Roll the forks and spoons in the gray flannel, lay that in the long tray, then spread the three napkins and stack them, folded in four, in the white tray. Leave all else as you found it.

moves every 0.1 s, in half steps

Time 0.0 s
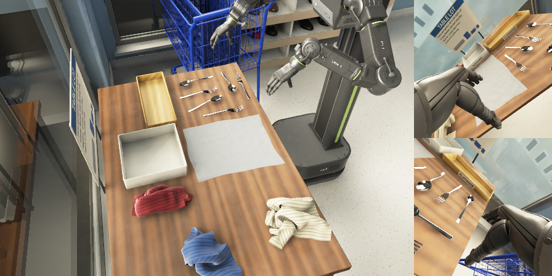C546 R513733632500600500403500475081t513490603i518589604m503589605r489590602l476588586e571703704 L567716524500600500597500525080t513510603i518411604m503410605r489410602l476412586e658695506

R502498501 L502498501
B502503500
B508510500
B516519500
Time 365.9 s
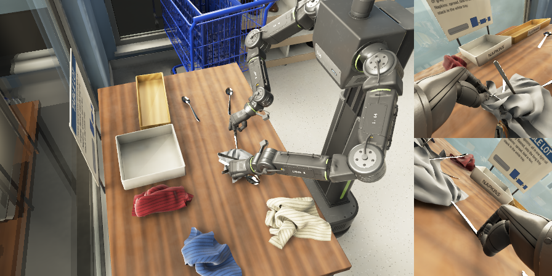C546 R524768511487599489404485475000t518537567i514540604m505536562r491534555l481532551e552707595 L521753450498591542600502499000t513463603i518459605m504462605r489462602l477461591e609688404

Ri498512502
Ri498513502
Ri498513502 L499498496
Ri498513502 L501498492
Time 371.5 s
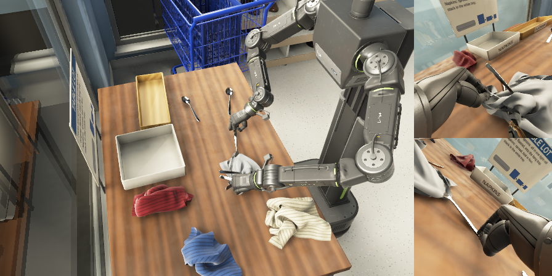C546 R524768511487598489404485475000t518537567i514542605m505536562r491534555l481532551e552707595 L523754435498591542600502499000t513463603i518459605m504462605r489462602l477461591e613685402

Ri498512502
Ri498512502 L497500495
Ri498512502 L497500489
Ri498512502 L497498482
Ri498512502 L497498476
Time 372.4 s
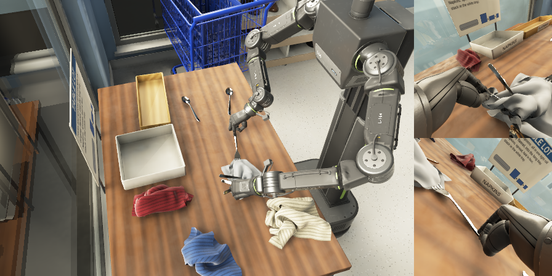C546 R524769511487599489404485475000t518537567i514544606m505536562r491534555l481532551e552707594 L522754429498591542600502499000t513463603i518459605m504462605r489462602l477461591e613686402

L495498471
L495496469
Ri499508501 L497498470
L497498470
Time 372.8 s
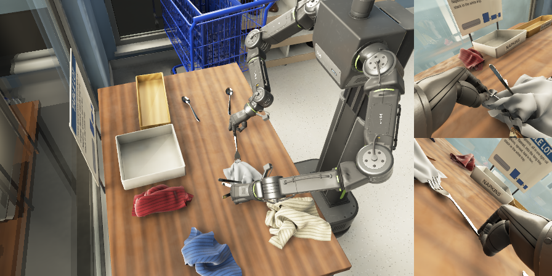C546 R524769510487599489404485475000t518537567i514544606m505536562r491534555l481532551e552707594 L522754424499591542600502499000t513463603i518459605m504462605r489462602l477461591e613686402

Ri499507501 L495496469
L497496470
Ri499506501 L497498478
L497498482
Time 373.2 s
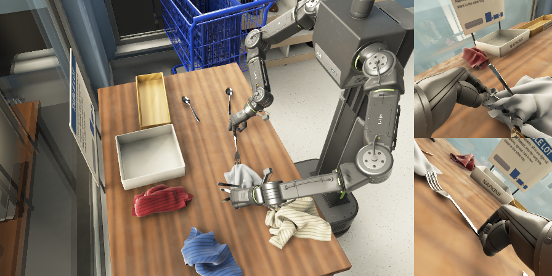C546 R524769510487599489404485475000t518537567i514543606m505536562r491534555l481532551e552707594 L521754420498591542600502499000t513463603i518459605m504462605r489462602l477461591e613687402

Ri499506501
Ri499506501
Ri499506501
Ri499506501
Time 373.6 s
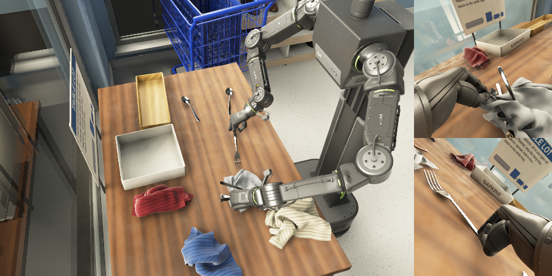C546 R524769510487599489404485475000t518537567i514543605m505536562r491534555l481532551e552707594 L521754419498591542600502499000t513463603i518459605m504463605r489462602l477461591e613687402

Ri499506501
Ri499505500
hold
Ri499505500
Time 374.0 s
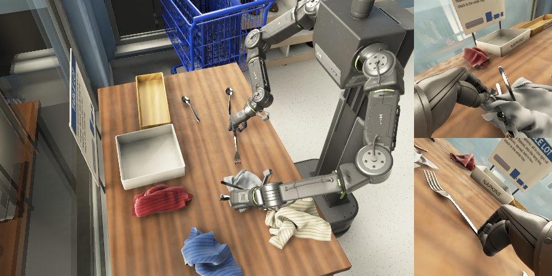C546 R524769510487599489404485475000t518537567i514543605m505536562r491534555l481532551e552707594 L521754419499591542600502499000t513463603i518459605m504463605r489462602l477461591e613687402

L497500503
hold
hold
hold
Ri499505500
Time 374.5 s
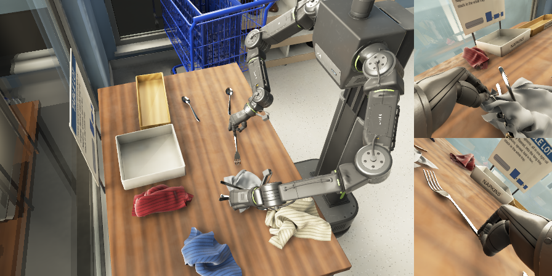C546 R524769510487599489404485475000t518537567i514543605m505536562r491534555l481532551e552707594 L521754419499591542600502499000t513463603i518459605m504463605r489462602l477461591e613687403

hold
hold
hold
hold
hold
hold
hold
Ri499504500
Ri499504500
hold
hold
hold
hold
Ri499505501
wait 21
R502514507
R499512508
R499508510
R494506517
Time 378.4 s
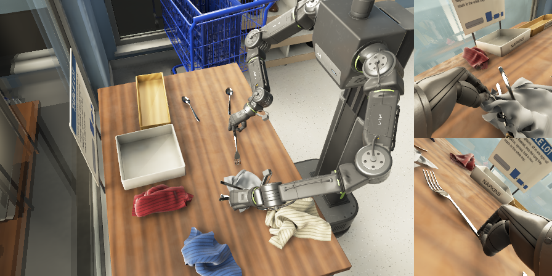C546 R524769511487599489404485475000t518537567i514542605m505536562r491534555l481532551e552707595 L521754419499591542600502499000t513463603i518459605m504463605r489462602l477461591e613687402

R492504525
R487504540i499506501e498484527
R481504551i499506501e499480535
R478504560e501476542
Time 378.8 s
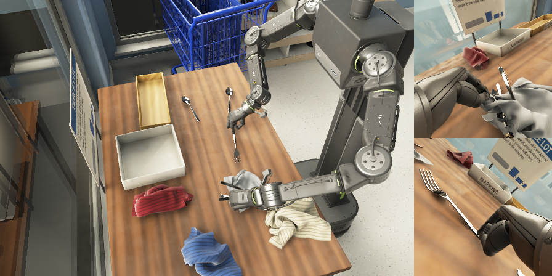C546 R522768515488599489404485475000t518537567i514542605m505536562r491534555l481532551e552705599 L520754419499591542600502499000t513463603i518459605m504463605r489462602l477461591e613687402

R477504564i499507501e503476547
R476504568i499507501
R476504568i499507501
R475504570i499506501
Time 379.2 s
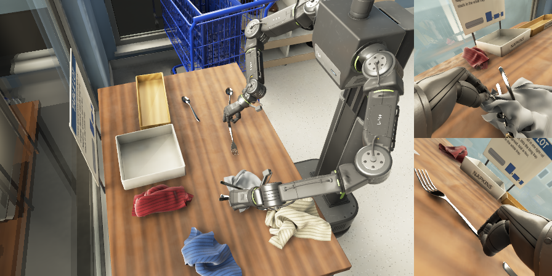C546 R518768525488599489404485475000t518537567i514542605m505536562r491534555l481532551e553701607 L520754419499591542600502499000t513463603i518459605m504463605r489462602l477461591e613687402

R477506570i499506501
R480506573i499506501
R485504579i499506501
R487504584i499506501e519466552
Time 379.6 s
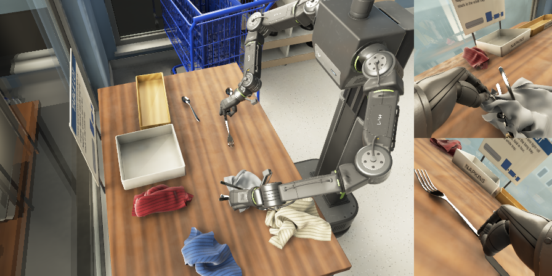C546 R514768536488599489404486475000t518537567i514543605m505536562r491534555l481532551e556697615 L520754419499591542600502499000t513463603i518459605m504463605r489462602l477461591e613687402

R490506587i499505501e521464551
R492506590
R494506589
R496506589i499505500
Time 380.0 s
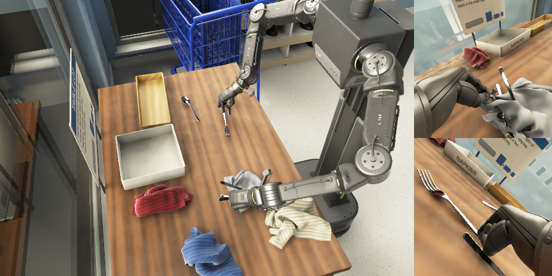C546 R513768550488599489404485475000t518537567i514543605m505536562r491534555l481532551e560691624 L520754419499591542600502499000t513463603i518459605m504463605r489462602l477461591e613687402

R494506589
R493506590i499504500
R493506590
R493506590
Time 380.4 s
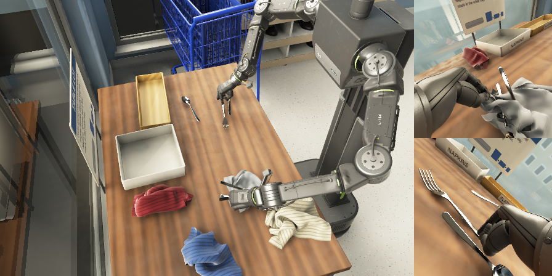C546 R512768564488599489404485475000t518537567i514542605m505536562r491534555l481532551e565685631 L520754419499591542600502499000t513463603i518459605m504463605r489462602l477461591e613687402

R493506590
R494506589
R496504583
R496504568
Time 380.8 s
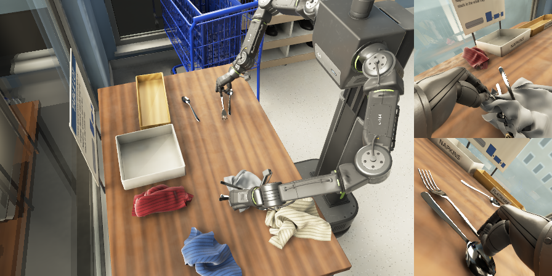C546 R510768578488599489404485475000t518537567i514542605m505536562r491534555l481532551e570680636 L520754419499591542600502499000t513463603i518459605m504463605r489462602l477461591e613687402

R498506550
R499506529
R501504517i499505501
hold
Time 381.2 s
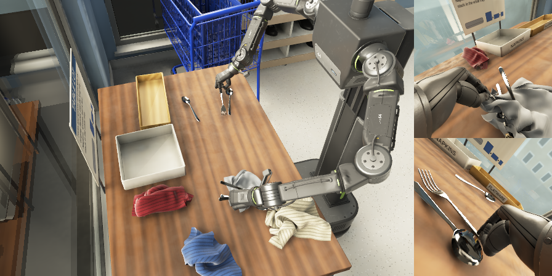C546 R510768584488599489404485475000t518537567i514542605m505536562r491534555l481532551e572678638 L520754419499591542600502499000t513463603i518459605m504463605r489462602l477461591e613687402

hold
Ri499506501
Ri499506501
Ri499506501
R502502501i499505501
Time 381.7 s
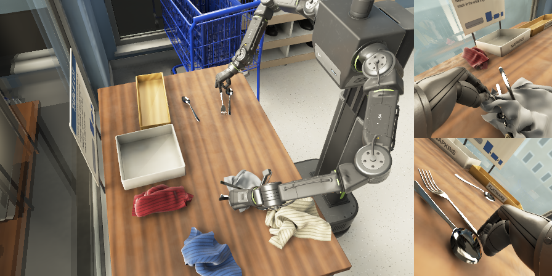C546 R510768584488599489404486475000t518537567i514542605m505536562r491534555l481532551e572678638 L520754419499591542600502499000t513463603i518459605m504463605r489462602l477461591e613687402

R502498501
R501490498
R499476497
R499462491
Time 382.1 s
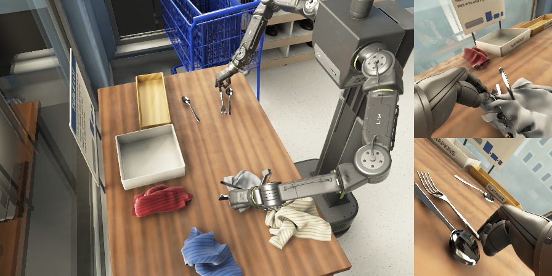C546 R510766584488599490404486475000t518537567i514543605m505536562r491534555l481532551e573677639 L520754419499591542600502499000t513463603i518459605m504463605r489462602l477461591e613687402

R499450483i500499500
R502450469500496500500i500498499
R503452446501494498500i500497499e481486494
R502458423501490498500
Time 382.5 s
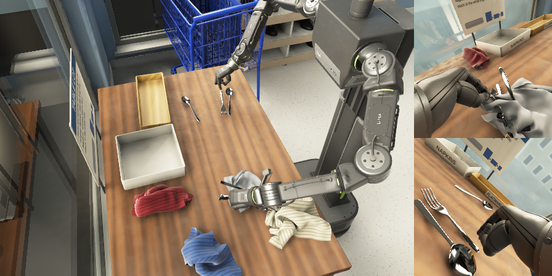C546 R510759580488599490405486474000t518537567i514541605m505536562r491534555l481532551e572674639 L520754419499591542600502499000t513463603i518459605m504463605r489462602l477461591e613687402

R501464399501486498500i500499500
R505468384501482496500
R505470375501482496500
R506470372501482496500
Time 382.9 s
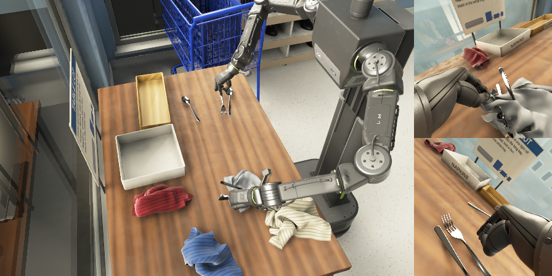C546 R510753559492599490407488464000t518537567i514540605m505536562r491534555l481532551e565677634 L520754419499591542600502499000t513463603i518459605m504463605r489462602l477461591e613687402

R505470371501482498500
R505472371501482498500e431522429
R505472371501482496500
R506476373499482496500
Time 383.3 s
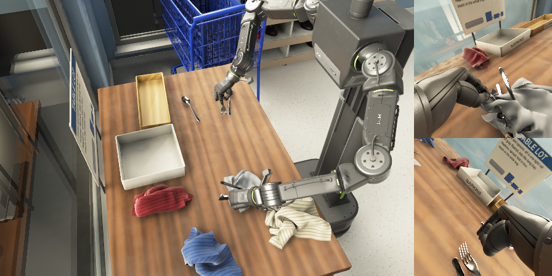C546 R510749537495599490411490455000t518537567i514540605m505536562r491534555l481532551e554681623 L520754419499591542600502499000t513463603i518459605m504463605r489462602l477461591e613687402

R507480376500482494500
R506484378498484493500
R506490378498486493500
R506492380496488492500e453512400
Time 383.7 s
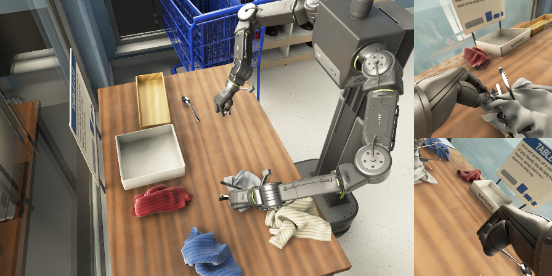C546 R511747517500599489415494447000t518537567i514540605m505536562r491534555l481532551e544684609 L520754419499591542600502499000t513463603i518459605m504463605r489462602l477461591e613687402

R508494380496488492500
R508494380497486491500
R508494380497486491500
R508494387496488492500
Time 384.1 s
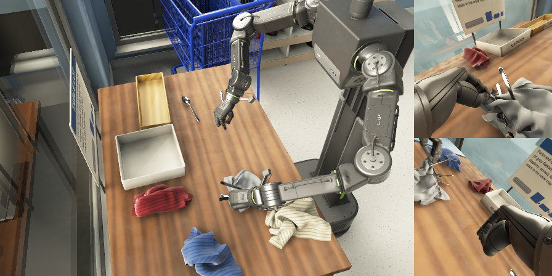C546 R512746499505599488419497441000t518537567i514540605m505536562r491534555l481532551e538686591 L520754419499591542600502499000t513463603i518459605m504463605r489462602l477461591e613687402

R507494397496490492500e483502404
R507496416497492495500e489498418
R504496438497494495500
R504498461
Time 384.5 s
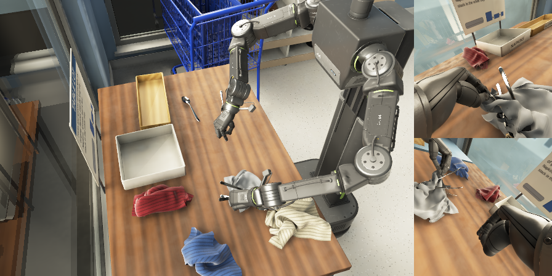C546 R513746482511599487422500437000t518537567i514540605m505536562r491534555l481532551e535686577 L520754419499591542600502499000t513463603i518459605m504463605r489462602l477461591e613687402

R502498482498498499500
hold
hold
R501498503
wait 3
R501498504
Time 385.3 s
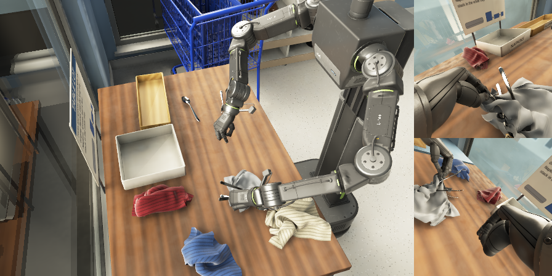C546 R513745480511599487423500437000t518537567i514540605m505536562r491534555l481532551e535686575 L520754419499591542600502499000t513463603i518459605m504463605r489462602l477461591e613687402

R500498506
hold
hold
hold
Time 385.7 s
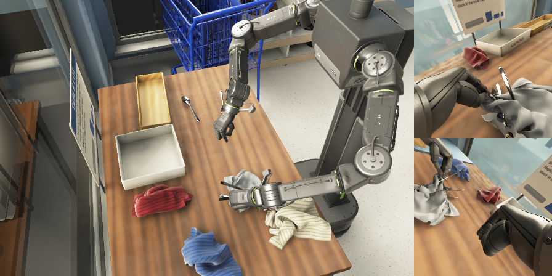C546 R513745481511599487423500437000t518537567i514540605m505536562r491534555l481532551e535686575 L520754419499591542600502499000t513463603i518459605m504463605r489462602l477461591e613687402

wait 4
R501498509 L500496506500502500500
R501498517 L496492513500504500500
R498498531 L490488524500508500500
R498496544 L485482533500512500500
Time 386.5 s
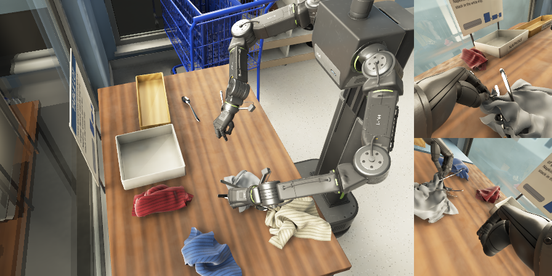C546 R512745483511599487423500437000t518537567i514540605m505536562r491534555l481532551e535686577 L519753421500591542600502496000t513463603i518459605m504463605r489462602l477461591e612687403

R496494558 L482478542500516500500e470496507
R495494566 L478476548500518500500t505471482i497521489m501509494
R494494570 L477478556500518500500t503478488i497517492m501507496
R495496568499502502500 L477480558500516500500t502485494i498512495m500505498
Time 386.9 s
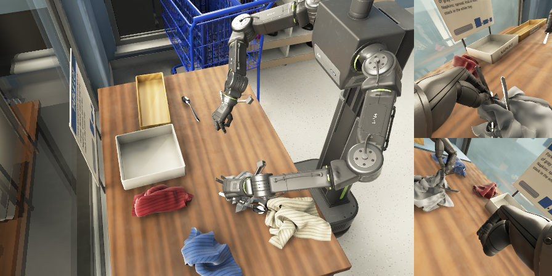C546 R511744494510599486423499437000t518537567i514540605m505536562r491534555l481532551e536685587 L516750429504591542599502487000t512463603i519459605m503463605r489462602l477461591e608686404

R496498564501506504500e510490554 L481484563500514500500t502484493i498513494m501505497
R498498563500510506500 L484490566500512500500t503480490i497514493m502506496
R500500559501512509500 L488496570499510502500t503476487i496516492m502507495
R500502557501514509500 L490500575t505474485i497519490m501509494
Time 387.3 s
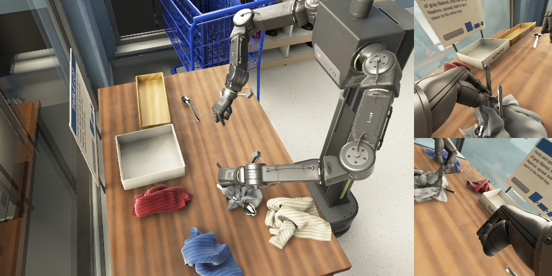C546 R510744504506599486419496441000t518537567i514540605m505536562r491534555l481532551e538684596 L513749439507591542598502480000t512463603i518459605m503462605r489462602l477461591e603687406

R501502555501516509500 L492504575500506500500t505471482i497521489m502510494
R499502554501516509500 L492504575t506468479i496522487m502511493
R499502554501516511500 L490504575500506500500
R499502554501516511500 L490504575e468502519
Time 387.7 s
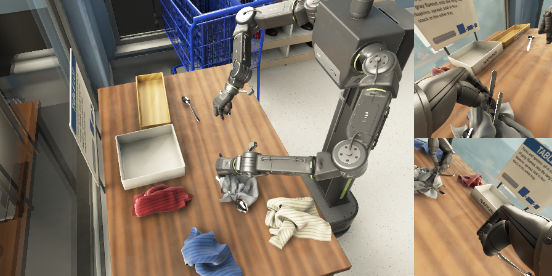C546 R510745513499599486415492449000t518537567i514540605m505536562r491534555l481532551e542685603 L511750452508591541597502477000t512462603i518459605m503462605r489462602l477461591e599688409

R501502555501516511500 L490504575500506500500
R501502555501516511500 L490504575
R501502553501514509500 L492504575500504500500
R500502551502512507500e517494533 L492504575499504502500
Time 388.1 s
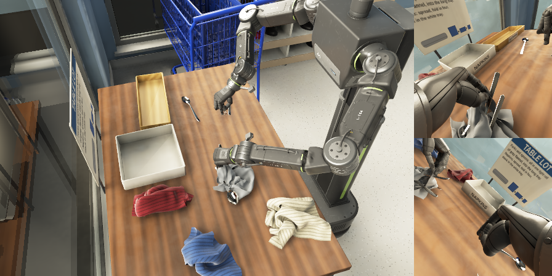C546 R510745522492599487411487456000t518537567i514540605m505536562r491534555l481532551e546686610 L509751464509591541597502475000t512462603i518459605m503462605r489462602l477461591e594689412

R499504548501508504500 L492504575
R498504546 L493506573t505472482i496521489m502510494
R498504546 L493506573t504479489i497516492m502508496
R498504544 L493506573t502486494i498512495m501505497
